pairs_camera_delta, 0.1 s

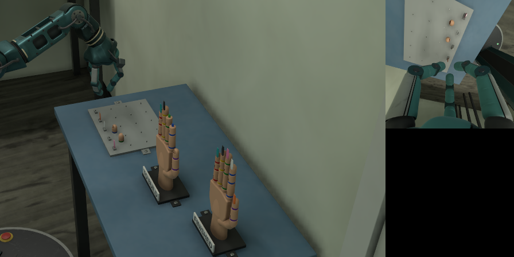R -264 -120 1761, -5 82 58, -97 9 -21, 21, tips 0 -19 152, 17 10 152, -16 9 152. Base. Camera 1088, 5 -81 -58

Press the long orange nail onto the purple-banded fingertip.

position x=-15 y=+19 z=+35 rotation rx=+0.7 ry=-4.1 rz=-2.8 thumb thumb_x=+0 thumb_y=+0 thumb_z=+0 index index_x=+0 index_y=+0 index_z=+0 middle middle_x=+0 middle_y=-1 middle_z=+0 | base forward=+0 left=+0 turn_left=+0.0
